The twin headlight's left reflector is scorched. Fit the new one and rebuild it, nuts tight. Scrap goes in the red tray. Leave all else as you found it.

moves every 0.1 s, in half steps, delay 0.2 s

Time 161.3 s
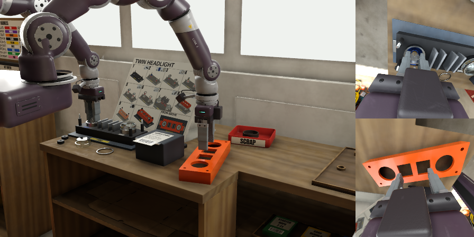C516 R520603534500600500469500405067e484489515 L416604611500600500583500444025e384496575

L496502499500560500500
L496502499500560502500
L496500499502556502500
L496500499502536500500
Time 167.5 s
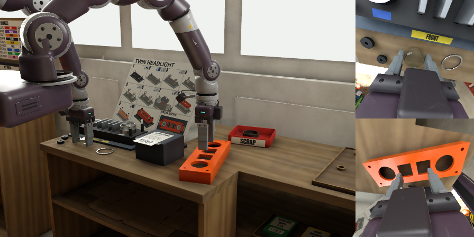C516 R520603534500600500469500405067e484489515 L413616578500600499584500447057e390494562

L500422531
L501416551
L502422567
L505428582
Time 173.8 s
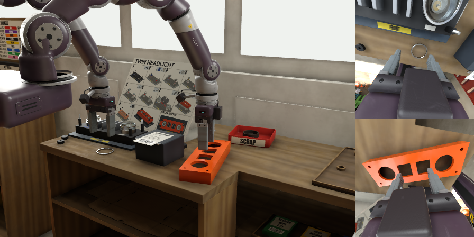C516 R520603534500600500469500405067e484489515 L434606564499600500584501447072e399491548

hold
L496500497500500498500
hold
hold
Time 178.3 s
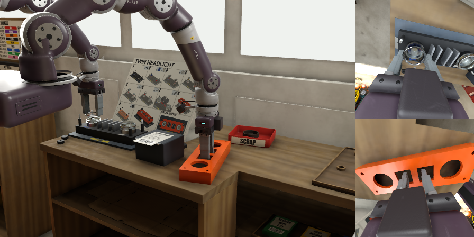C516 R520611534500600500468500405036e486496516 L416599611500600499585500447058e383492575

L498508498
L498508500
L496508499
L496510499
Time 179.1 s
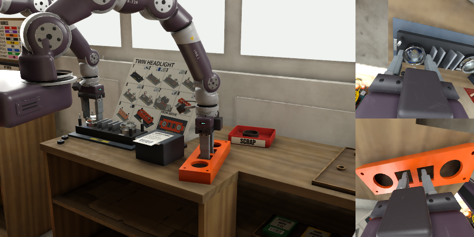C516 R520611534500600500468500405036e486496516 L416603611500600499585500447058e384495575

hold
L498498500
hold
hold
hold
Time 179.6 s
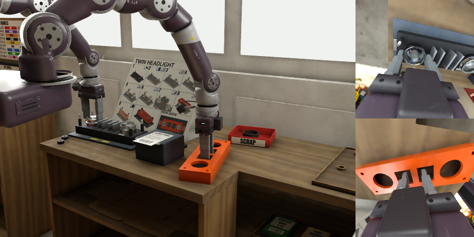C516 R521611534500600500468500405036e486496516 L416603611500600499585500447058e384495575

R496496497500500500464 L498498498500500500510
L498498500500500500509
R498498500
L496498499
hold
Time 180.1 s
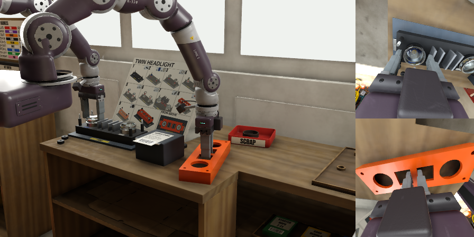C516 R520611534500600500468500405016e486496516 L416603611500600499585500447067e384495575

R498492500 L496488497
R498482500 L496472497
R498460498 L491460494
R496440499 L481456490
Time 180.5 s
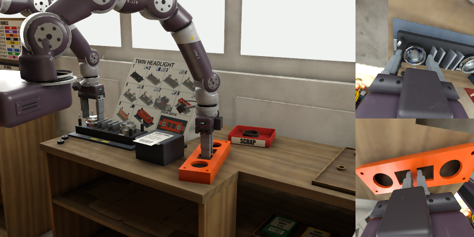C516 R520611534500600500468500405016e485495515 L416601611500600499585500447067e383492575

R484424507500490500500 L457466480
R468414521498476500500 L429484467
R449418535498470500500 L412500457500500500500
R434432547500468502500 L409506455
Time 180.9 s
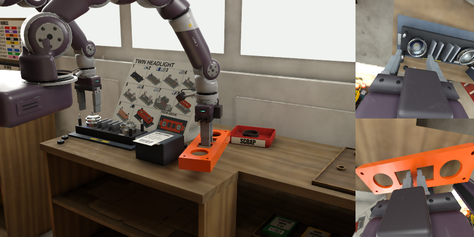C516 R519598535501600500474500404016e480482515 L410593608500600500585500447067e378482572

R425446555500468502500 L411512455
R422454559500468502500 L410516457
R420462559500468502500 L416516460
R416468560500468502500 L426514462
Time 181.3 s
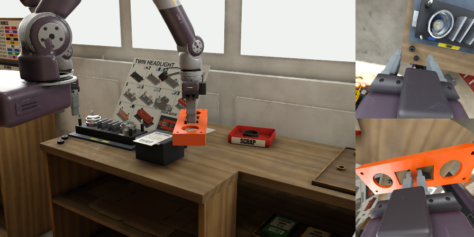C516 R507585544501600500494500400016e471473519 L393595600501600500585499447067e372477571

R415472562502468502500 L444512471
R415474564502468500500 L465508481
R415478562500468500500 L481504490
R413482561500468502500 L492500497
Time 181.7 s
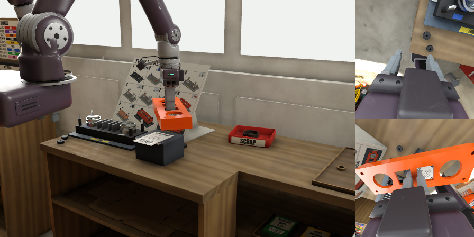C516 R487578559501600500521500402016e457466526 L377598591501600499585499447067e364475571

R413486563502468502500
R413490563502468502500
R413494563502468502500
R413498563502468500500
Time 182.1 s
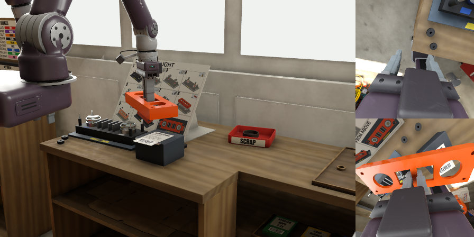C516 R469575572501600499544499410016e446465533 L375599591500600499585499447067e364475571

R413504563500468500500
R413510563500468502500
R415522562502468502500
R420532559502468500500
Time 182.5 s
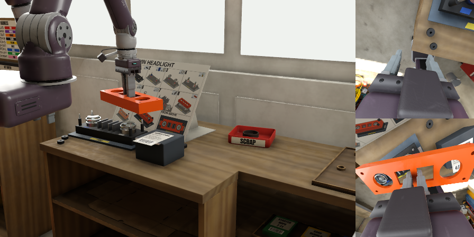C516 R451575586501600499564499423016e436469541 L375599591500600499585500447067e364475571

R437542545502470500500
R456550531502476502500
R477546516502484502500
R491532504502492500500
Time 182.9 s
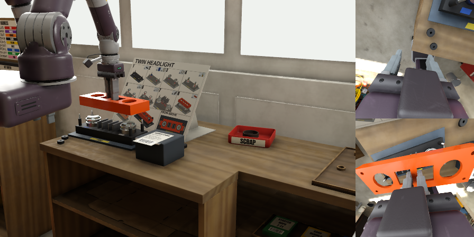C516 R436583597501600499580499440016e430478549 L375599591500600499585499447067e364475571

R498516498502496500500
R499504496
hold
hold
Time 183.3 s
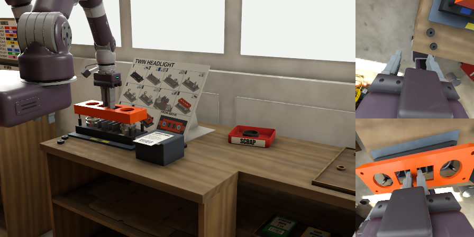C516 R434589599500600500583500445016e429482551 L375599591500600499585499447067e364475571

R500498500
hold
L500498498
L503498496
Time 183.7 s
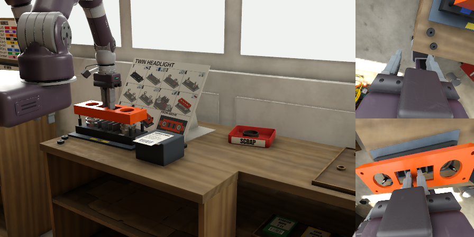C516 R434590599500600500583500445016e429482551 L375599591500600499585499447067e364475571

hold
hold
hold
R501498496
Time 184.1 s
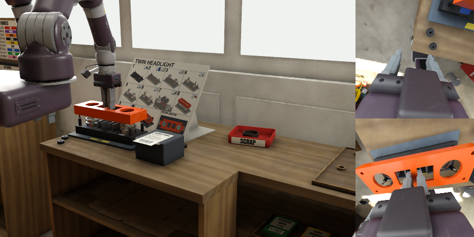C516 R434590599500600500583500445016e429482551 L376599591500600499585499447067e364475571

R501502496500498500500
R501506494
R501506496
R500506498
R500508498
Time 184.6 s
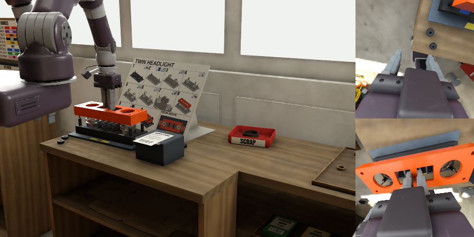C516 R434591598500600500584500445016e429483551 L376599591500600499585499447067e364475571

R500508498
R498508498
R498508498
R500508498
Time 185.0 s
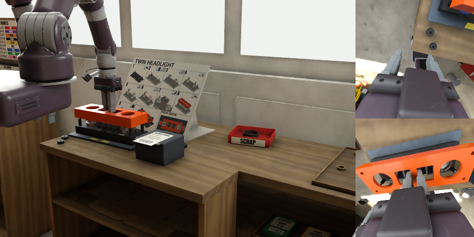C516 R434593599500600500584500445016e429484552 L376599591500600499585499447067e364475571

R500506498
R500506498
R498508498
R498508498
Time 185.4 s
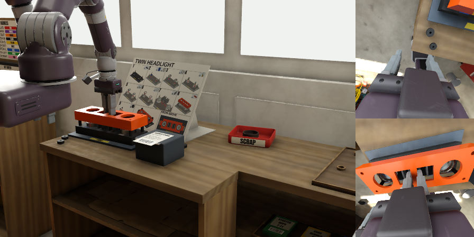C516 R434595599500600500584500445016e430486552 L376599591500600499585499447067e364475571

R500508498
R500508498
R500508498
R498508498
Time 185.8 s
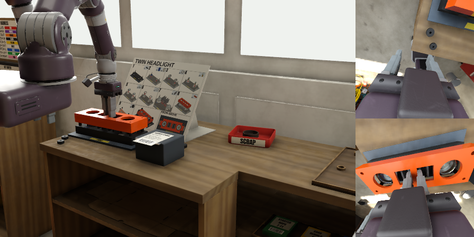C516 R434598599500600500584500445016e430488553 L376599591500600499585499447067e364475571

R498508498
R500508498
R500506498
R500504498
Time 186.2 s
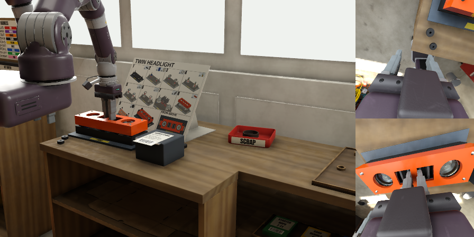C516 R434600599500600500584500445016e430490554 L376599591500600499585499447067e364475571

R499504496
hold
hold
R500498498
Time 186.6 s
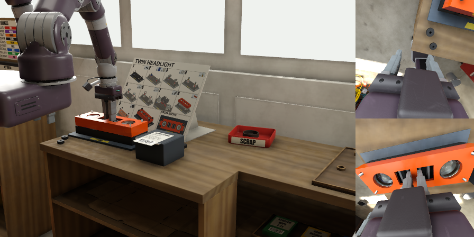C516 R434601599500600500584500445016e430490554 L376599591500600499585499447067e364475571

hold
hold
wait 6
R500498498500500500528 L500498498502500500476
hold
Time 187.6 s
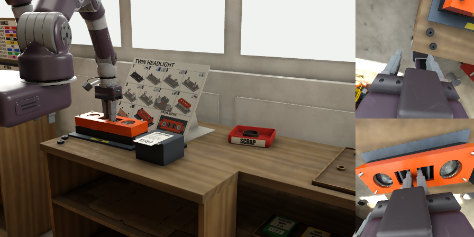C516 R434601599500600500584500445016e430490554 L376599591500600499585499447067e364475571

hold
hold
R498494498 L502500500
R498478498 L513504504500502500500
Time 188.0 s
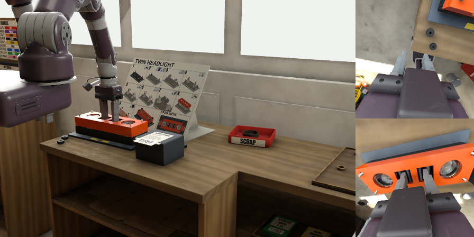C516 R434601599500600500584500445044e430490554 L376599591500600500585500447043e364475571

R507460493 L531508510
R529450485 L551518520500502500500
R555452476 L561526523
R579470466 L555532520500502498500
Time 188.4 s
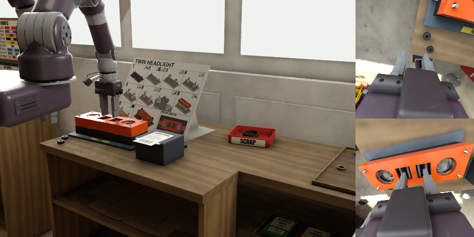C516 R436595598500600500584500445044e430486553 L380601593500600500584500446043e366477571

R595488459 L540532513500502498500
R602500456 L521526508
R604506456 L506518501
R600512455498500498500 L498508498
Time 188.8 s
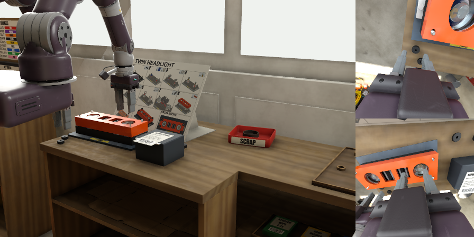C516 R456590590499600500584501445044e443480546 L391608597500600499583500445043e374487574

R600516455
R600522455
R599528457
R599532457
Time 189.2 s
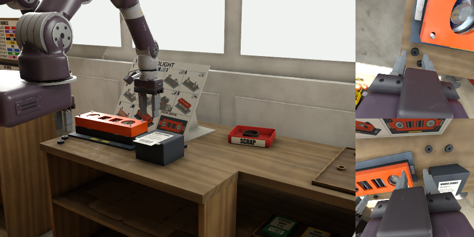C516 R478594581499600500584501445044e456483542 L391609597500600500583500445043e374488574

R593538460
R578546465
R562550473
R535542484
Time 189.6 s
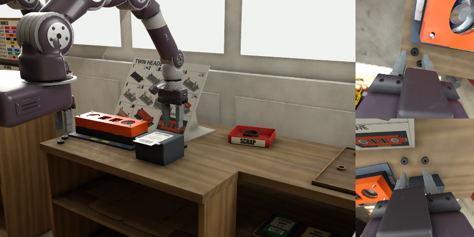C516 R497602573499600500584501445044e469492538 L391609597500600500583500445043e374488574

R511528494
R500514498
R498502500500502498500
hold
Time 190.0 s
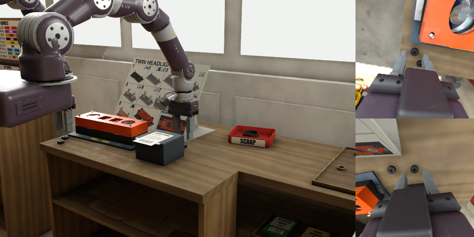C516 R502609571500600500584500445044e472499537 L391609597500600500583500445043e374488574

hold
R498512500 L498514498
R498526500 L498528498
R498530500 L498530498
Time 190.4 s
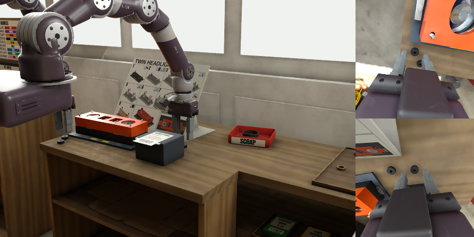C516 R502610571500600500583500444044e472500538 L391611597500600500583500445043e374489575

R498528500 L498526498502502500500
R496520497 L496522497
R496514497 L496514497
L498506500
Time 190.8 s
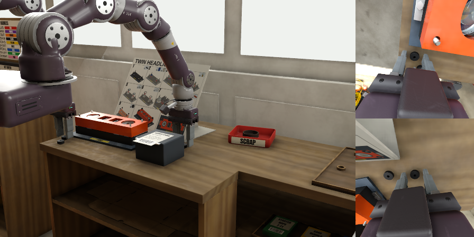C516 R502617571500600500583500445044e473505538 L391617597500600500583500444043e376494576

hold
hold
R498498498
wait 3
R498498498 L496498499
